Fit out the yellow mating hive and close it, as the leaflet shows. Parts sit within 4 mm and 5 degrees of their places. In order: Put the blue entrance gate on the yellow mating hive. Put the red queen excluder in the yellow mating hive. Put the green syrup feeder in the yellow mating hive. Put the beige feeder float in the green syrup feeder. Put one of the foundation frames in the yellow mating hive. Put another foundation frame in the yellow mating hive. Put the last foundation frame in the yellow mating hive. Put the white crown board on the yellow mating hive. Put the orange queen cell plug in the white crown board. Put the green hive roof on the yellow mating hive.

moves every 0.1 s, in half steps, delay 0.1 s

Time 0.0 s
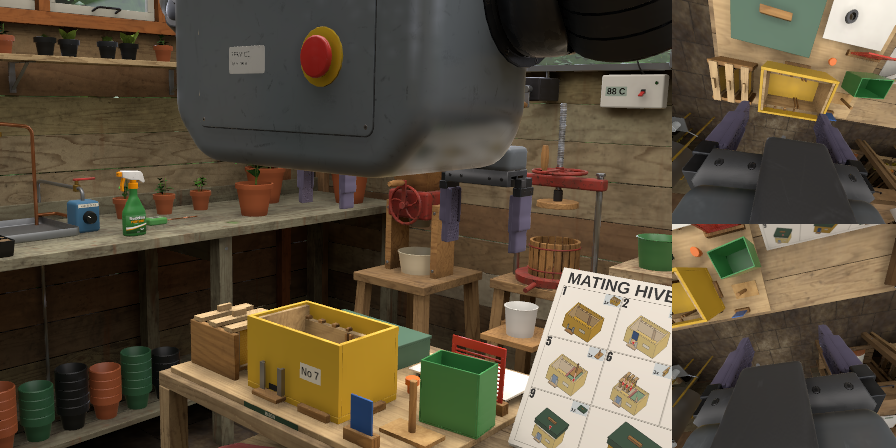C510 R552549499500600500572500431094e592429459 L498549591500600500572500431094e441445558

hold
R500496500 L500496500
R500484500e500484500 L500484500e500484500
R500468500e500468502 L500468500e500468500
R500456502e500458500 L502456502e500456500
R500450500e500454496 L500450500e498454498
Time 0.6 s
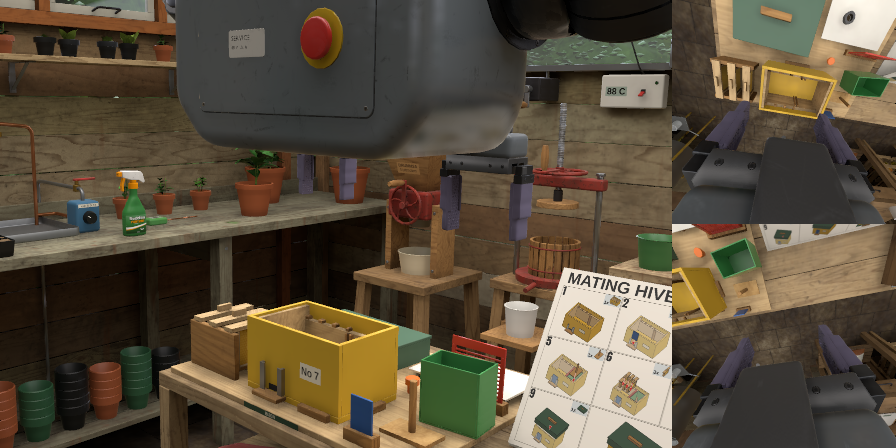C510 R552543499500600500572500431094e592423459 L498543591500600500572500431094e441439558

R500450500e500454496 L500450500e498456498
R500458500e500458500 L500458500e500458500
R500460500e500460500 L500462500e500458500
R500460500e500460500 L500460500e500460500
R500460500e500460500 L500458500e500460500
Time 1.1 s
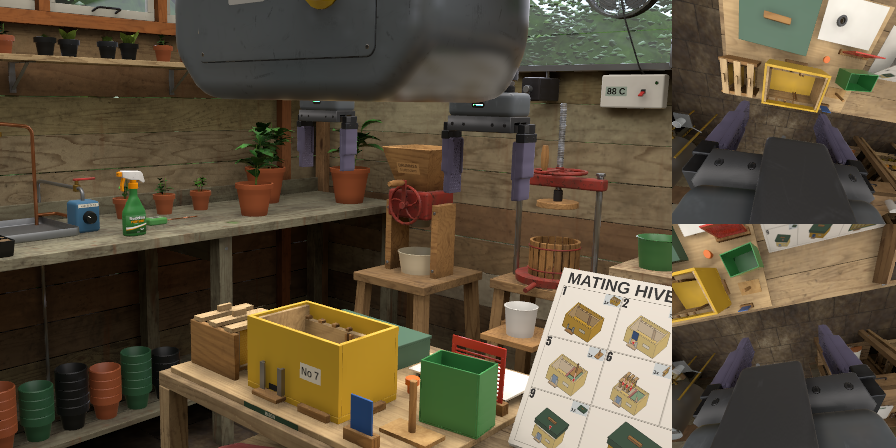C510 R552530499500600500572500431094e592411458 L498530591500600500572500431094e440427558

R500462500e500460502 L500462500e500460500
R500466500e498462504 L500466500e502460502
R500474500e498470506 L500474500e502466504
R500488500e500486504 L500488500
hold
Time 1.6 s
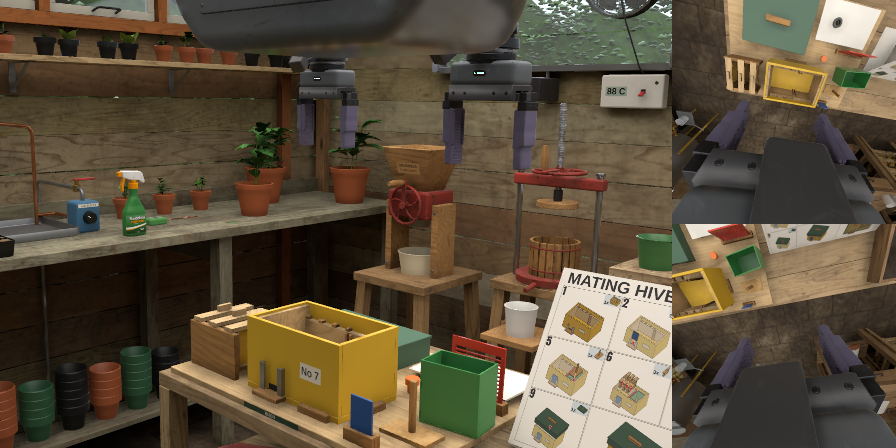C510 R552522499500600500572500431094e592402459 L498522591500600500572500431094e441418558

hold
hold
hold
hold
B502504501
B505513502
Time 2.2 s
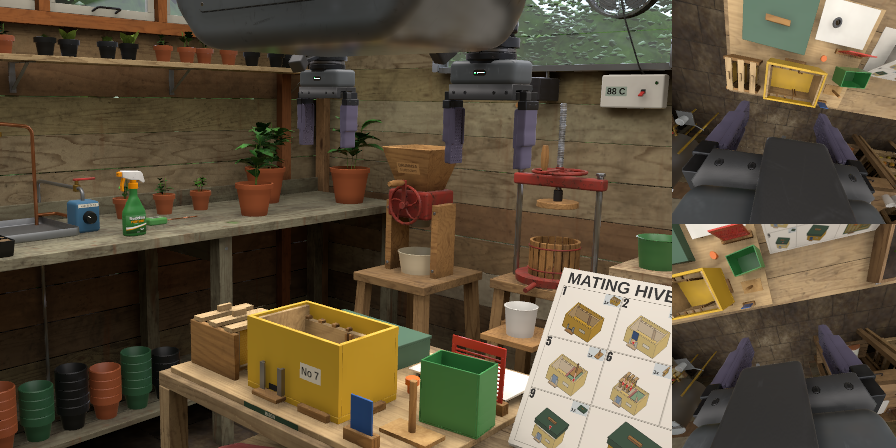C510 R552522499500600500572500431094e592402459 L498523591500600500572500431094e440418559

B509523503
B512532505
B516539507
B519546508
B521553508
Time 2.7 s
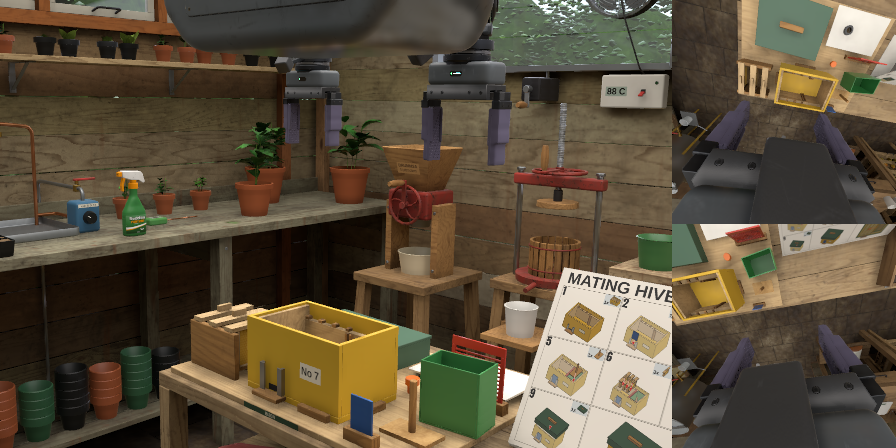C510 R543522516500600500573500432094e583402479 L488523607500600500573500432094e429418575

B522557509
B523560509
B524561509
B524561510
B524560510
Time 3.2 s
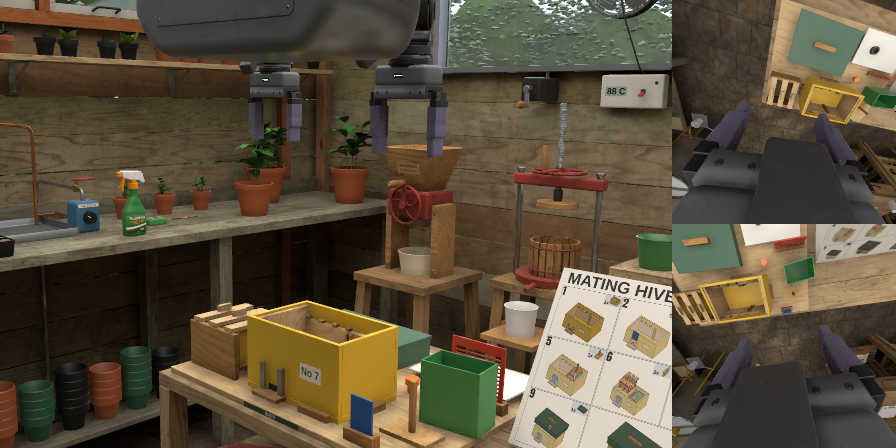C510 R525522549500600500576500435094e566402515 L466522638500600500576500435094e409418605

B522557509
B520552508
B518545507
B516538506
B512530505
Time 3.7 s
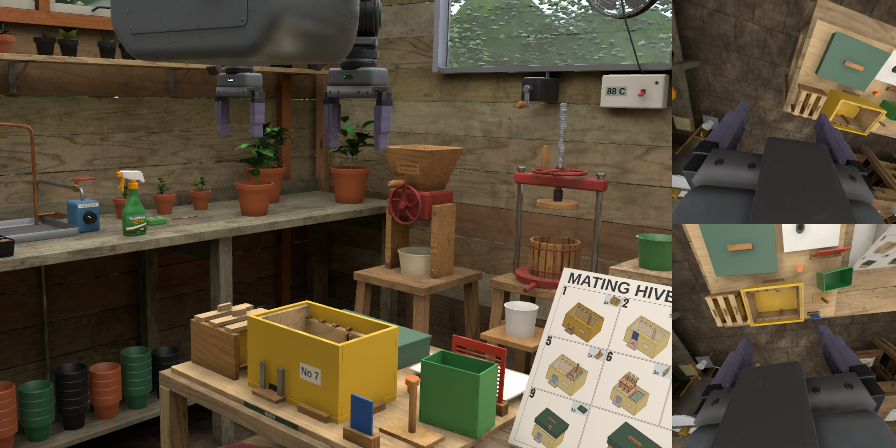C510 R508522578500600500578500437094e551402543 L447522665500600500578500437094e392418629

B508521504
B505512502
hold
hold
R500500498
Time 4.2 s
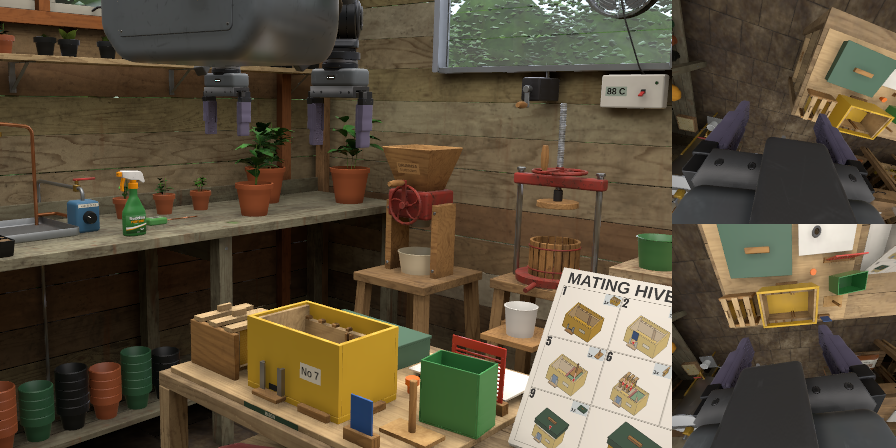C510 R504522586500600500578500438094e548402550 L441522673500600500578500438094e387418634

hold
hold
hold
R498500500
R494502500500502502500
R488504499500506504500
